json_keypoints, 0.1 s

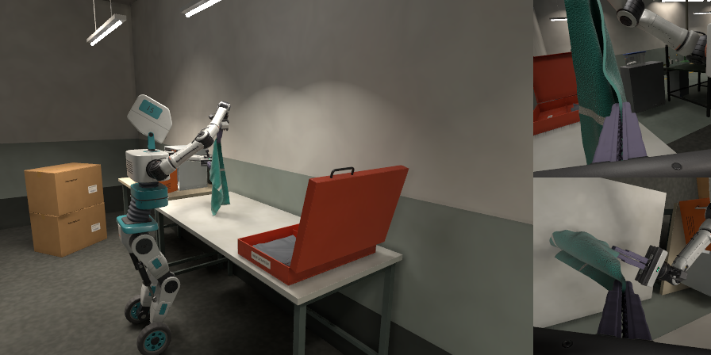R 494 -68 1321, 5 50 -86, 2 86 50, 3. L 474 14 1137, -32 -95 -5, -95 32 1, 3. Base. Camera -468 -2170 1512, 53 83 -19, 84 -54 1
{"right": {"points": [488.7, -128.5, 1425.1, 494.2, -78.5, 1315.5, 494.7, -58.5, 1327.1]}, "left": {"points": [511.8, 127.3, 1143.2, 463.0, 17.3, 1136.9, 484.7, 10.1, 1136.7]}, "base": [0.0, 0.0, 0.000]}

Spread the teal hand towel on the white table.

{"right": {"points": [493.1, -132.7, 1422.5, 501.1, -76.4, 1316.4, 503.1, -59.4, 1327.6]}, "left": {"points": [507.6, 140.7, 1154.8, 472.9, 25.9, 1143.3, 492.9, 21.7, 1143.4]}, "base": [-0.1, 0.0, 0.000]}
